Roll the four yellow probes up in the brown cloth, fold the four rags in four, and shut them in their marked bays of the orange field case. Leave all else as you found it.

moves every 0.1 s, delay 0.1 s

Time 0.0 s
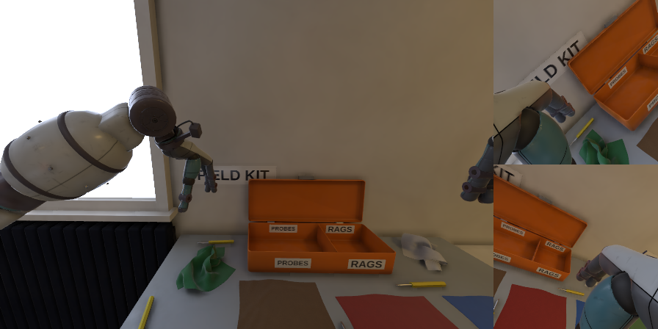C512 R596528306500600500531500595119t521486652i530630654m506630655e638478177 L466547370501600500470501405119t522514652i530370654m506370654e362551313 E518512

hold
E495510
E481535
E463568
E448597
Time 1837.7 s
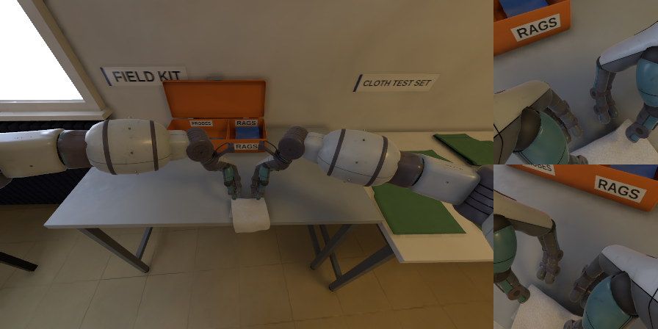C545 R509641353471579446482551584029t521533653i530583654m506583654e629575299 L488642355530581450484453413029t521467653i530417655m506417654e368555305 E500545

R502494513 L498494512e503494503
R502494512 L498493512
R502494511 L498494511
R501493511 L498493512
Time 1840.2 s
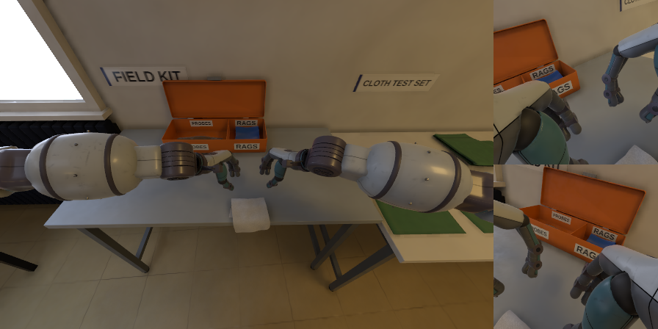C545 R518623354467594503476488596041t521527653i530589655m506589654e649573277 L487624353533594505476514404041t521472653i530411655m506411655e353557289 E500545

R499507470518497495500 L503507471517503505500e497523489
R499508469518497495500t500499500 L503508471517503505500t500501500i500499500m500499500e498524490
R498507470518497495500 L504507471518503505500e499524491
R499509470517497495500t500499500i500501500m500501500 L504508472518503505500t500501500i500499500m500499500e501527491
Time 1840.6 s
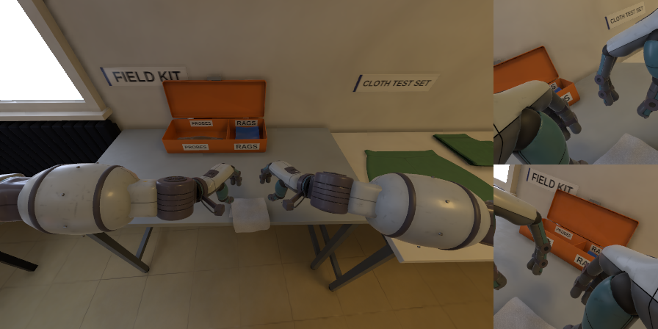C545 R518625345472593523471469591043t521527653i530590655m506590654e651578270 L487626343528593524472532410043t521474653i530410655m506410655e352564286 E500545

R499510470517497496500 L504509472517502504500t500501500i500499500m500499500e502529490
R499511470518497497500t500498500i500502500m500502500 L503512472517502503500t500501500i500499500m500499500e502531488
R498516471518498500500t500497500i500502500m500502500e502523472 L504517472517501499500t500503500i500498500m500498500e502535483
R497522472518499503500t500498500e500526469 L504522473517500496500t500502500i500499500m500499500e503539479
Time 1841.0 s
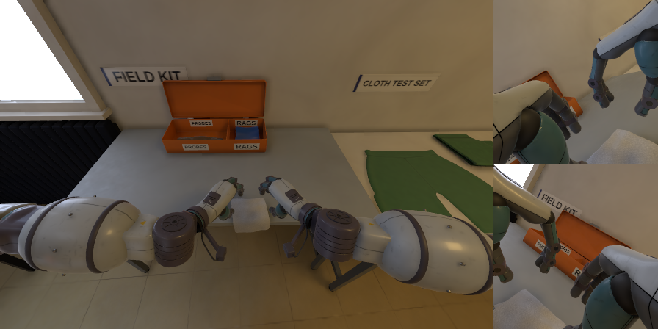C545 R518628333476586545466449579045t521526653i530591655m506591654e653585260 L489629333524586546466552421045t521474653i530409655m506409655e352575281 E500545

R496526472517500506500t500497500i500503500m500503500e498529467 L504525474517500493500t500504500i500497500m500497500e504540477
R496529472517500507500i500502500m500502500e496531467 L504528474517500493500t500501500i500499500m500499500e506540478
R496532474517500508500t500495500i500504500m500505500e493530469 L503531476517499493500t500504500i500496500m500496500e509539480
R496534476517500508500t500498500i500501500m500501500e490529474 L503533478517499492500t500501500i500499500m500499500e513537483
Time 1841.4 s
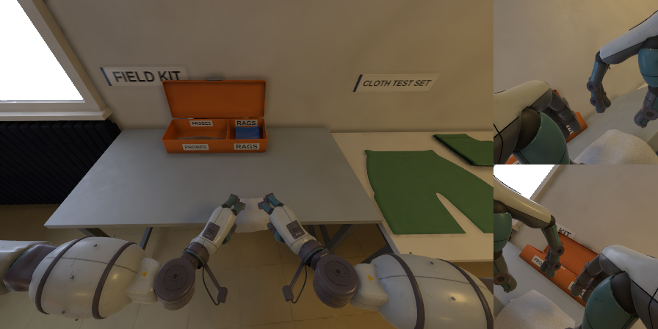C545 R516636323470571564470429564051t521522653i530594655m505594654e653596248 L491637322530570564471571436051t521478653i530407655m506406655e353590273 E500545

R497539480515500508500t501496500i500504500m500504500e486530480 L503538482516500493500t501504500i500496500m500496500e516535487
R497543487514500507500t501499500i500501500m500501500e484530488 L503541488515500494500t501501500i500499500m500499500e518533492
R497538499511500505500t500496500i500505500m500504500 L503537500511500495500t500504500i500496500m500496500e518526499
R497531509508500504500t500499500i500501500m500501500 L503529510507500496500t500501500i500499500m500499500e516518503
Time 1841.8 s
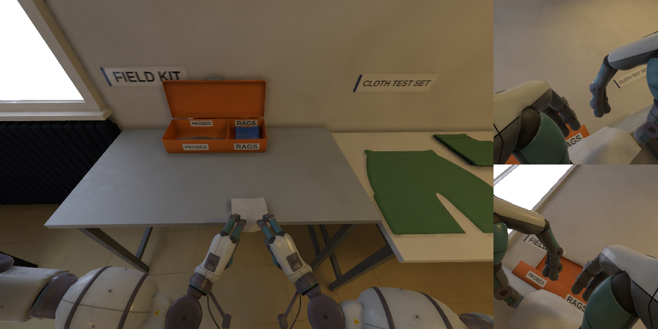C545 R515649316463551578478414546058t521519653i530597655m505598654e648607240 L492650315536551578479586454057t521481653i530403655m506403655e359604267 E500545

R498521513505500502500t500496500i500504500m500504500 L502520513504500498500t500504500i500496500m500496500e512511504
R498514509502500501500t500493500i500506500m500506500 L501513509503500499500t500507500i500494500m500494500e508507503
R500507505t500490500i500509500m500509500 L500507504t500510500i500491500m500491500e504503502
R500503501500500500500t500489500i500511500m500511500 Lt500511500i500490500m500490500
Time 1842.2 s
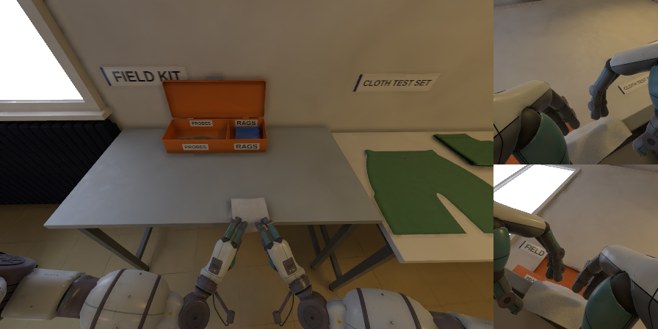C545 R513658319461542582481409538067t521514653i530602655m505602654e643613241 L493658319539543582482591461066t521485653i530399655m506399655e364609268 E500545

Rt500490500i500509500m500510500 Lt500511500i500489500m500489500
Lt500507500
hold
R500500501t501500500m501500500 L500500501m500500499
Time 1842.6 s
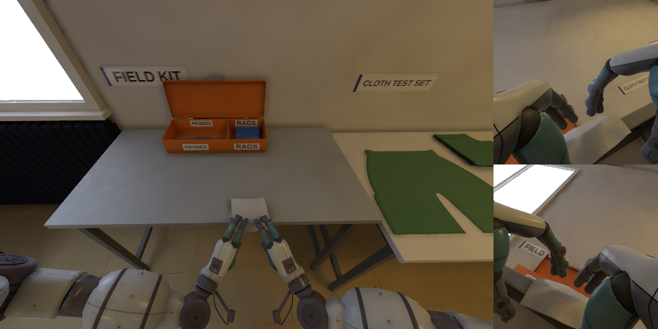C545 R513658320461542582482409538091t521502653i530614655m505614654e643614241 L493659319538542582482591462091t521498653i530386655m506386655e364610269 E500545

R501500503501500501500t500501500 L500500503501499500500
R501500505i500499500m500499500 L500500505t500499500i500501500m500501500
R501500506 L500501506501500499500
R500499506501500500500t500501500m500499500 L500501507502500499500
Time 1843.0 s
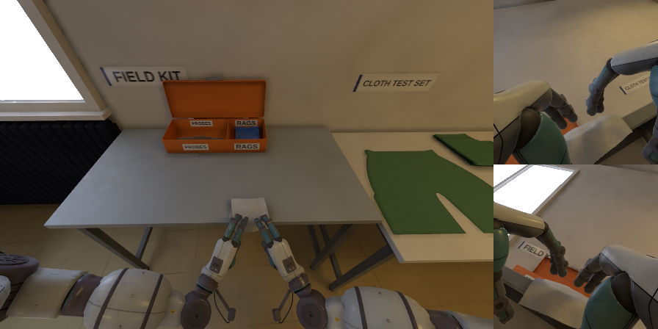C545 R514658321461541582482409537092t521502653i530614655m506615654e643614242 L493659321538542583483591462093t521499653i530385655m506386654e365610269 E500545

R500500506502500501500m500498500 L500501507
R500500507t500502500i500499500 L500501506501500500500t500499500i500501500m500501500
R501500507 L500501506501500499500t500496500
R501500506501501500500t500502500i500498500m500499500 L500501506502500499500t500499500i500499500
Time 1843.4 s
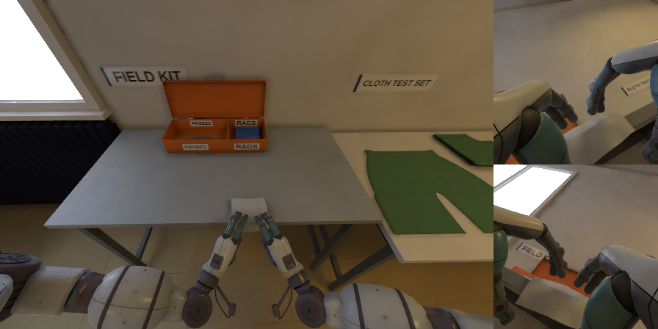C545 R514658323460539583483408536089t521503653i530613655m506613654e642614242 L493659323538540583483592464091t521498653i530386655m506386655e365610270 E500545

R501500505502501501500m500499500 L500501506i500501500
R500500506m500498500 L500501506502500500500m500501500
R500500506501500501500t500501500 L500500506
R500501506501500500500t500502500i500498500 L500500507501499499500t500499500
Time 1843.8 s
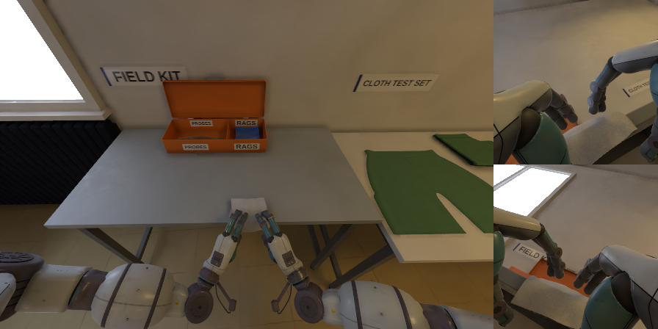C545 R514658326461537584484407534086t522504653i530611655m506612654e641615243 L493660326539537584484593466089t521497653i530387655m506387655e366611270 E500545

R501501506501500500500m500499500 L500501507501499499500i500501500
R501500506501500501500t500502500m500498500 L500501506502500499500t500497500m500502500e504500505
R500499506502500501500 L500500506m500501500
R500500506t500503500i500498500m500498500 L500499507502500499500t500492500i500504500m500503500
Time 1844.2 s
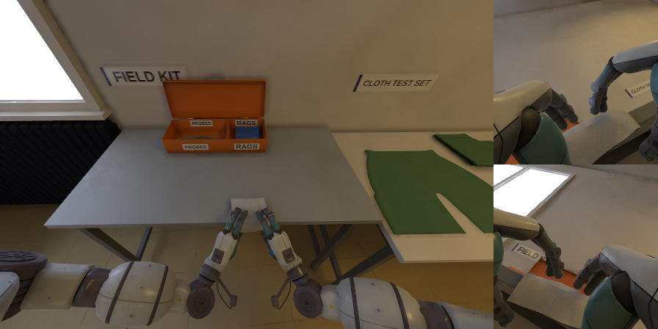C545 R514658328460536584485407533083t522506653i530610655m506610654e640615244 L493660328539535585486594468087t521496653i530388655m506388655e367611271 E500545

R501500505502500501500i500499500m500499500 L499500506t500498500i500501500m500502500
R502499504502500501500t500508500i500496500m500498500 L499499505502500499500t500497500i500503500m500505500
R501497503502500501500t500503500i500498500m500498500 L499498503t500496500i500504500m500505500
R501496502t500504500i500495500m500495500 L499497501i500506500m500505500
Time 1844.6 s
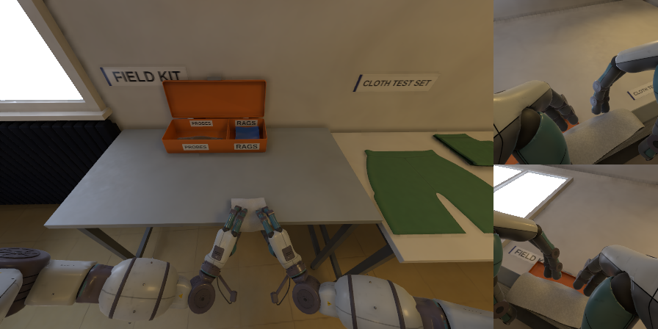C545 R514658330460533585486406530077t522510653i530608655m506608654e640616245 L493659331539533586487595470080t521491653i530390655m506391655e368611272 E500545

R501497499500500500500t500504500i500495500m500495500 L499497498t500496500m500505500
R501497496499500499500i500493500m500494500 L500497495499500501500t500496500i500505500m500505500
R500497494498500499500t500504500m500495500 L500497494t500496500i500504500m500505500
R500496494t500506500i500495500m500494500 L500496494498500501500t500495500i500506500m500505500
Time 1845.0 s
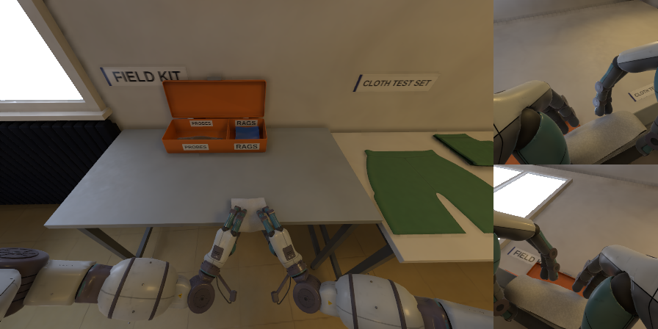C545 R515656330460533585486406530066t522515653i530601655m506602655e640615245 L493658330539533586486595470068t521486653i530397655m506398655e367611272 E500545

R500497494498500499500t500504500i500495500m500495500 L500497494i500505500m500505500
R500497495498500499500t500505500i500495500m500495500 L500497494498500501500t500495500i500506500m500505500
R500498495498500499500i500495500m500495500 L499497494498500501500i500505500m500505500
R500498495498500499500t500505500i500495500m500495500 L500497495497500501500t500495500i500506500m500505500
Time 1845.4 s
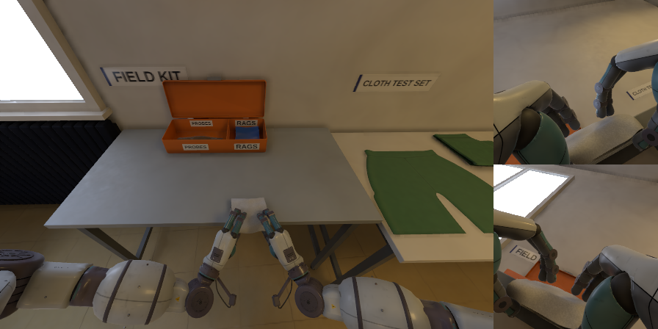C545 R515655328460536585485407532054t522521653i530595655m506595655e642614244 L493657328539535585485594468056t521481653i530404655m506405655e366610271 E500545

R500498496498500499500i500495500m500495500 L500498496i500506500m500505500
R500497498498500499500t500503500i500495500m500495500 L500497498498500501500t500496500i500506500m500505500
R501498500498500499500t500503500i500495500m500495500 L500497499498500501500t500496500i500505500m500505500
R500497500497500499500t500503500i500495500m500495500 L500497499497500501500t500496500i500505500m500505500
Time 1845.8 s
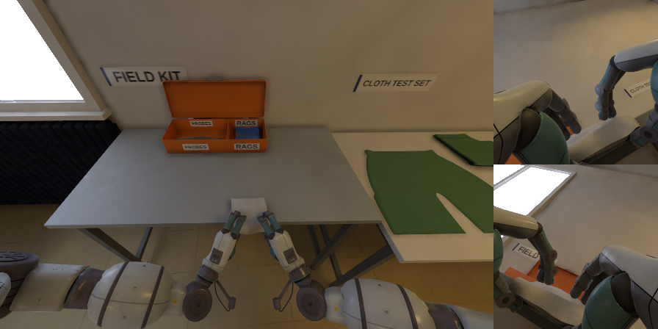C545 R515655326461539584483408535043t522525653i530588655m506589655e643613243 L493656326538538584484592465044t521476653i530411655m506411655e365609270 E500545

Rt499504500i500497500 L500499499497500501500t500496500e498495503
R500497499498500499500t499504500i500497500m500497500 L500498499498500501500t500496500i500503500m500503500
R501498499498500499500t500504500 L500498500498500501500t500496500m500502500
R500498499498500499500t500504500i500497500m500497500 L500498500498500501500t500495500i500503500m500503500
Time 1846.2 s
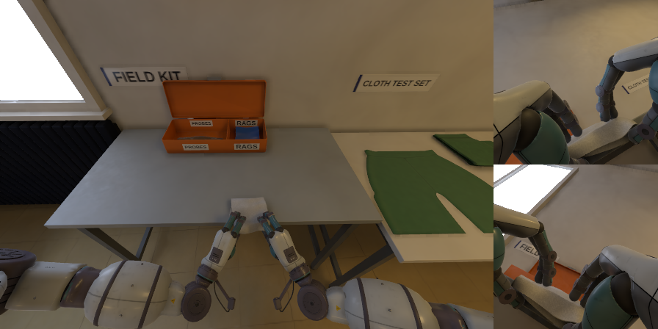C545 R515654326462542582482409538033t521530653i530583655m506583655e644612242 L493655326537542583483591461033t522470653i530417655m506417655e364607271 E500545

R500498499498500499500t500504500 L500497500498500501500t500495500
R500498500497500499500t500504500i500497500m500497500 L499497499497500501500t500496499i500504499m500502499
R500497500497500499500t500504500 L499497499497500501500t499500500i500501500m500501500
Rt501507499i500495499m500497499 L500498500498500501500t500498500i500501500m500502500
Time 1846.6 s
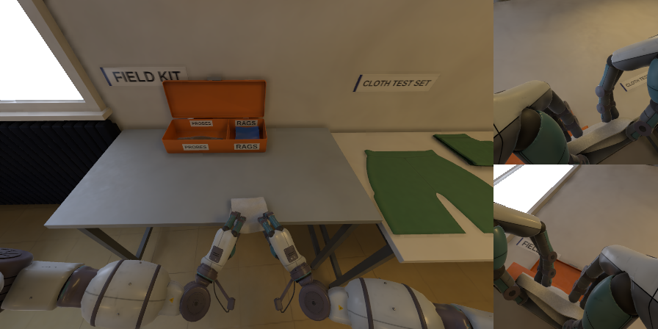C545 R515653326462546580481411542025t521534653i530580655m506580655e645610242 L492655326537546581481589458025t522465653i530420654m506419654e362606270 E500545

Rt501515496i500489497m500494498 Lt500495499i500504499
Rt501518495i500487496m500493498 Lt500501500i500501500m500501500
Rt501511497i500492498 Lt500501500
Rt500501500i500499500m500498500 Lt500494499i500503499m500502499
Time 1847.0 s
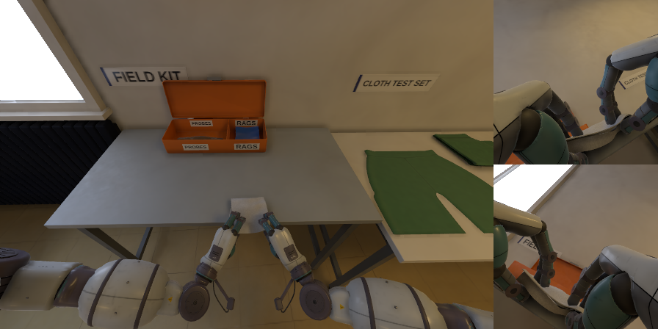C545 R515653326462547580481412542003t522548650i530569652m506574653e645610242 L493654326536547580481588457021t522463653i530423654m506421654e362606270 E500545

Rt500498501i500500501 Lt500499500i500499500m500501500
Rt499498501 Lt500497500i500503500m500502500
Rt499498501m500500501 Lt501493498i500506499m500503499
Rt499497501i500501500 Lt500502500i500498500m500499500
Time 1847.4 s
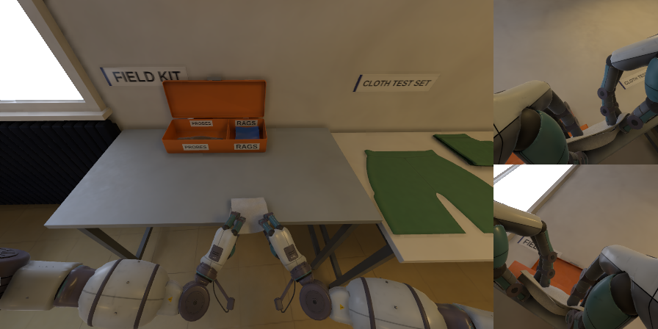C545 R515653326462547580481412542003t522547651i530570653m506573653e645610242 L493654326536547581481588457019t522461653i530423654m506422654e362606271 E500545

Ri500501501 Lt499504501
Rt500497501 Lt499505502i500495501
Rt500493502i500507502m500505501
Rt500493502i500508501m500506501
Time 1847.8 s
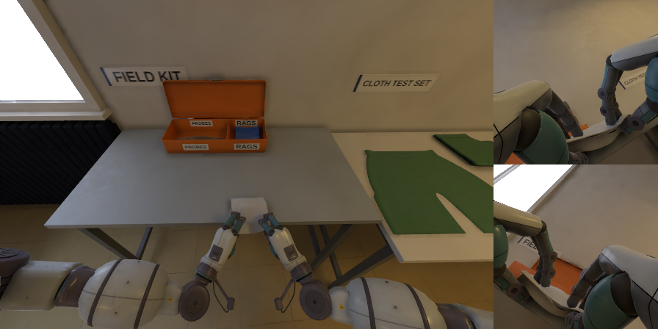C545 R515653326462547580481412542007t522544652i530571654m506573654e645610242 L493654326536547580481588457021t521463653i530421654m506422654e362606270 E500545

hold
hold
Rt500499500
Rt500501500i500498500m500498500 Lt500498500i500502500m500502500
R500499500 Lt501494499m500501500
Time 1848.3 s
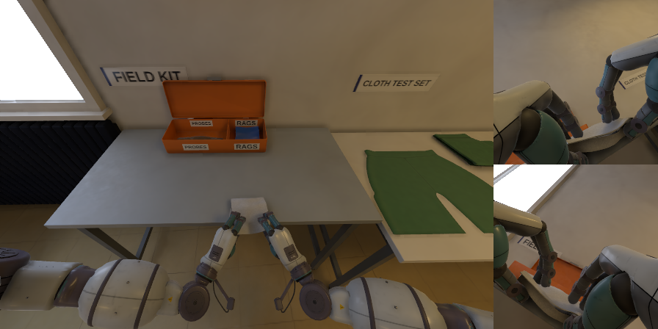C545 R515653326462547580481412542020t521538654i530579655m506579655e645610242 L493654326536547580481588457021t521463654i530421655m506421654e362606270 E500545

Rt500503500i500496500m500497500 L500499500t500498500i500501500
Rt500505499i500497499m500498499 Lt500498500i500503500m500503500
Rt500502500m500498500 Lt500494499i500504499m500502500
Lt500499500i500501500m500500501
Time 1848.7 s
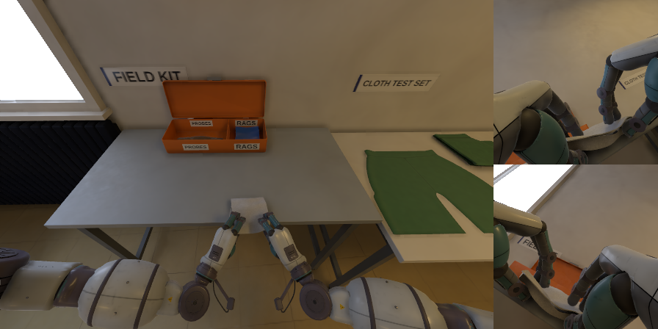C545 R515652326462547580481412542013t522541653i530574654m506575654e645610242 L493654326536547580481588457015t522459653i530424655m506424654e362605270 E500545

Rt500502500i500498500m500498500 Lt500499500i500502500m500502500
R500499500t500505499 Lt500498500i500501500m500501500
Rt500501500i500501501e502497504 L500499500t501490497i500506498m500504498
Rt500501500i500501500 Lt499500500i500501500m500502500
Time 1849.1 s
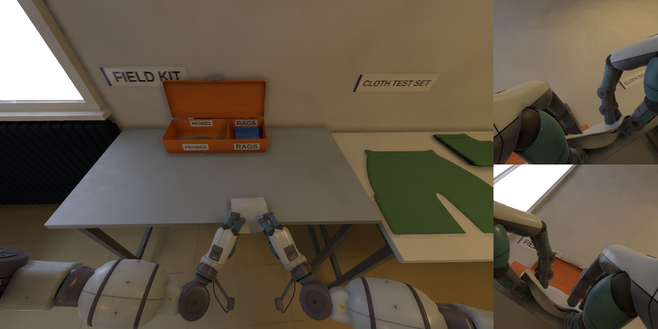C545 R515652326462547580481412542008t522544653i530573654m506574655e645610242 L493654326536547580481588457009t522456653i530427654m506425654e362605270 E500545

Rt500499500i500499500m500499500 Lt500497499i500502500m500502500
Lt501492497i500505498m500503499
Rt500502500i500498500m500497500 Lt502483494i500511496m500506498
Rt500504499m500499499 Lt502482494i499511496m500506498
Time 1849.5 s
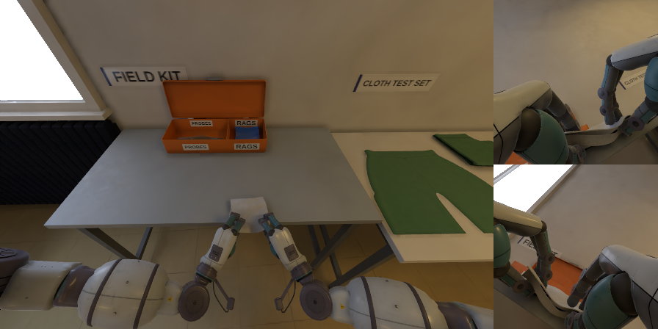C545 R515652326462547580481412543008t522544653i530572654m506573655e645610243 L493654326536547581481588457002t522451651i530430653m506428654e362605270 E500545

R500499500t499500500m500499500 Lt502483494i499511496m500505498
Rt500502500i500499500m500499500 Lt502482494i499512496m501505498
Rt501509497i500494498m500497499 Lt502483494
Rt502517494i499489496m500494497 Lt502484494i500512496
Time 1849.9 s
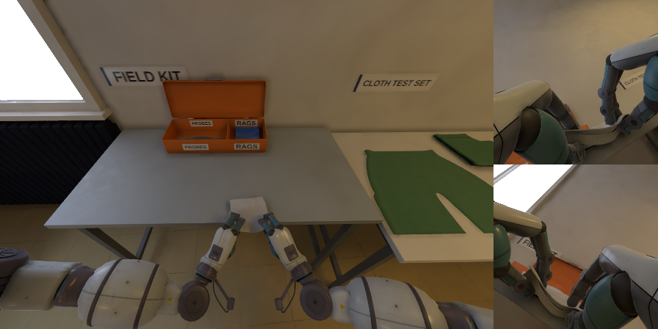C545 R515652326462547580481412542004t521546653i530571654m506571654e645610243 L493654326536547581481588457000t522450652i529429654m506429654e362605270 E500545

Rt502519493i499487495m500493497 Lt502482493i500514495m500507497
Rt502519492 L500499500
hold
Lt502481493
hold
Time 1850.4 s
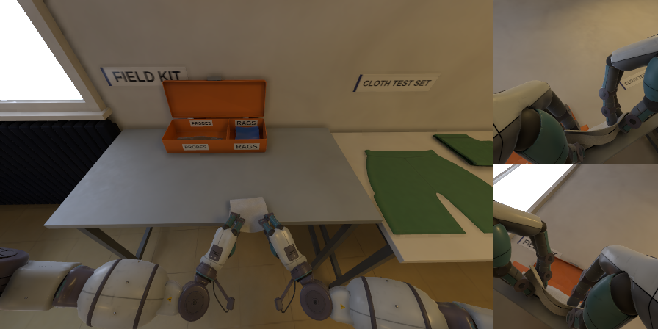C545 R515652326462547580481412542000t521549652i529569654m506569654e645609243 L493653326536547581481588457000t522450652i529429654m506430654e362605270 E500545

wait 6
R500497502498499499500 L500498501498500500500
R500494504497499499500 L499494503497500501500
R500490508495500499500 L499489507495500501500
R499487509493500499500 L499487510493500500500t502484494i500513496m500506498
R499482513490500499500 L498483513490501500500t501488496i500510497m500504499e491481507
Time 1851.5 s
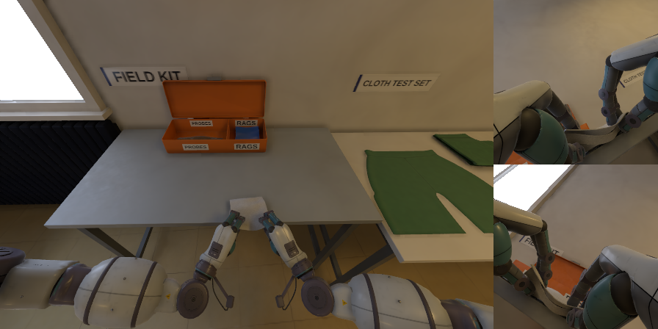C545 R515650327462550578479414546000t521549652i529569654m506569654e646608244 L492651327536550579480586454000t522450652i529429654m506430654e361603271 E500545

R499480515489499499500 L497480515489501501500t501487495i500511496m500505498e490476509
R498478517490499500500 L498478517490501501500t501484495i499512496m500506498
R498479518492500500500 L499479517492500501500t502482493i499513495m500507497
R498480517493500499500 L499480517493500500500t502480493i499514495m501507497
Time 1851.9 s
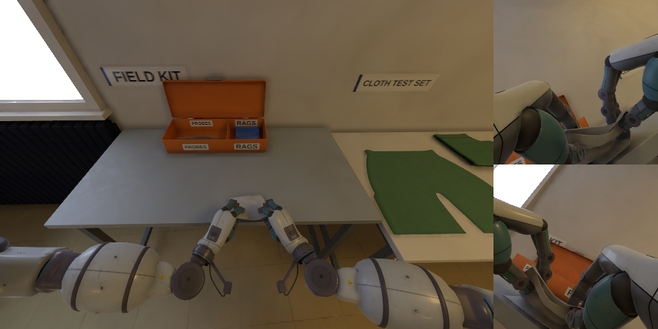C545 R514642334462562569478422558000t521549652i529569654m506569653e649602249 L491643334536562570479578441000t522451652i529430654m505430654e356593274 E500545

R499479518494500499500 L499480518494500500500t502479492i500515494m501507497
R498479518495500500500e501487517 L498480518494500500500e496480509
R498481519495500500500e500487518 L498481518494500500500e496480510
R499481519495500500500e500487518 L498480519495500500500e496480509
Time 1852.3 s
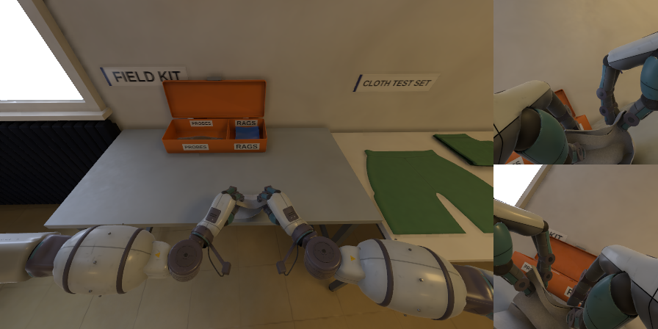C545 R514635340463567564478427564000t521549652i529569654m506569653e649598254 L491637340536567565479573435000t522450653i530430654m506430654e355588277 E500545

R499481519494500500500 L499481518495500500500e497482508
R499480519495500500500 L499481518495500500500e498482508
R498480519496500500500 L499481518495500500500e498482508
R499482519496500500500 L498482519496500500500e498483508
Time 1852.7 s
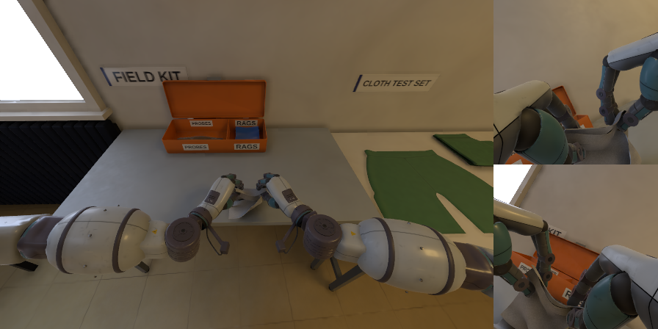C545 R513628348463572559478432569000t521549652i529569654m506569653e649593261 L491629347536572560479568430000t522450653i530430654m506430654e354581280 E500545

R499480519496501500500 L498481519496500500500e498482508
R499480519496501500500 L498481519496500500500e499482508
R498480519496500500500 L499481518496500500500e500482508
R499481519496500500500 L499481518496500500500e500482508
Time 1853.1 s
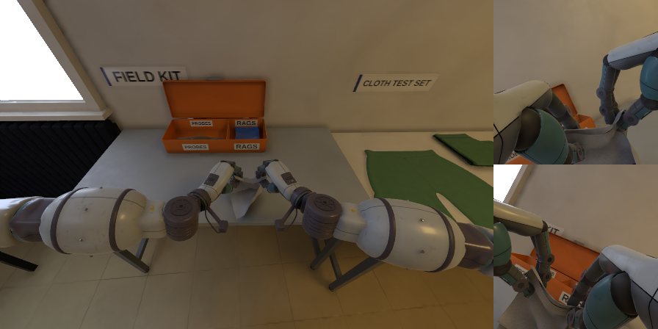C545 R512620355463575555478436573000t521549652i529569654m506569653e648587268 L490621355536575555479564426000t522450653i530430654m506430654e353573284 E500545

R499481519496500500500 L499481519496500500500e500482508
R499482519496500500500 L499482519496500500500e500482508
R499481520496500500500 L498481519497500500500e502481508
R499481519497500500500 L499481519497500500500e501482507
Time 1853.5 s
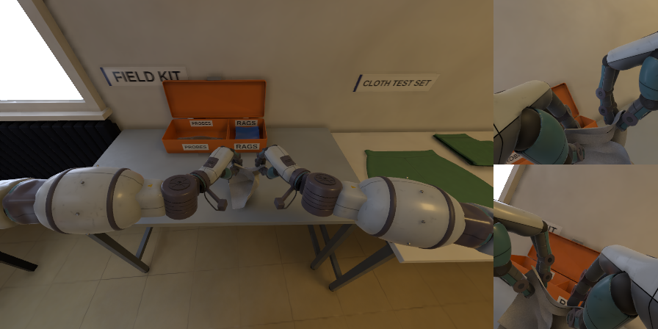C545 R512612363463579549478441577000t521549652i529569654m506569653e647580276 L490613363536578550479559422000t522450653i530430654m506430654e354564288 E500545

R499481519497500500500 L499481519496500500500
R499482519497500500500 L499482519496500500500
R499482520497500500500 L499482519497500500500
R500482520497500500500 L500483519497500500500
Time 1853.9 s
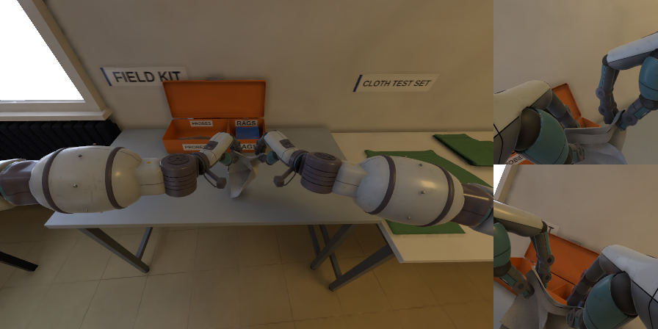C545 R511604371463581546478444580000t521549652i529569654m506569653e645574282 L489606371536581546479556419000t522450653i530430654m506430654e354558290 E500545

R500482520497500500500 L500483520497500500500e504481509
R500483520497500500500 L500483520497500500500
R500483520497500500500 L500482520497500500500
R500482520497501500500 L500482520497500500500
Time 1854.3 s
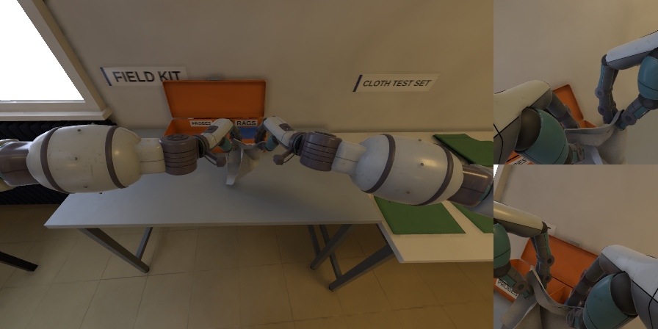C545 R511598378463583542477448582000t521549652i529569654m506569653e644570286 L489600378536582543479553417000t522450653i530430654m506430654e356552293 E500545

R500482519497501500500e495483513 L499483520497500500500
R500485518 L500485517
R500487515498500500500 L500487514498500501500
R500491511 L500490510e504487505
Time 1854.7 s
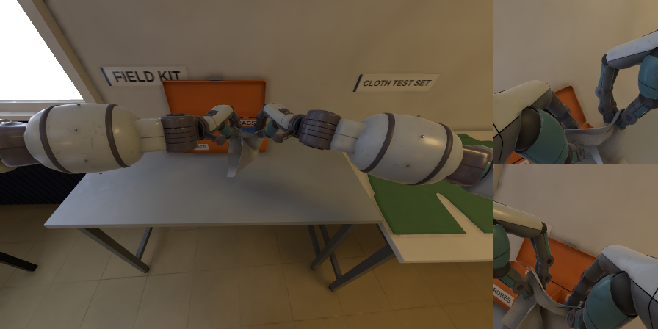C545 R511591386463584539478451584000t521549652i529569654m506569653e641563291 L489592386537584540479549415000t522450653i530430654m506430654e358545296 E500545

R500492507499500500500 L500493508499500500500
R500497503
R500498501
L499500500
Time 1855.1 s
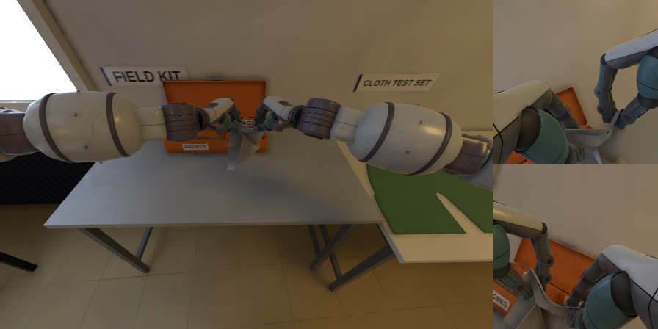C545 R511588389463585538478453585000t521549652i529569654m506569653e641561293 L489590389536585539479548415000t522450653i530430654m506430654e359542297 E500545

hold
hold
hold
hold
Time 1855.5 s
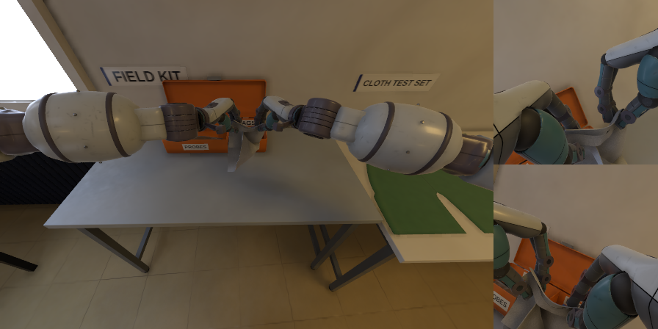C545 R511588389463585538478452585000t521549652i529569654m506569653e641561293 L489590389536585539479548415000t522450653i530430654m506430654e359543297 E500545

hold
hold
R500500498498500500500 L500500498498500500500
R500500495496500500500 L500500495496500500500
